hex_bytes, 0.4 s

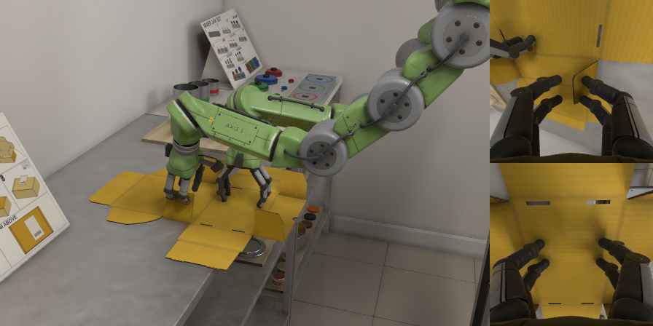R 16 703 1429, 0 100 0, 95 0 -30, 82, tips 18 -48 147, 18 49 147, -18 50 147, -18 -46 147. L -128 650 1347, -7 92 39, -36 34 -87, 29, tips 18 23 147, 18 -22 147, -18 -22 147, -18 23 147. Base. Camera 720, 1 39 92, 100 -3 0

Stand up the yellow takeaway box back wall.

8068068488008008005DB8008008008007F08008007F47FF8007E680191591D7D94CD8907C8C57800800800800800800800800800800800800800800800
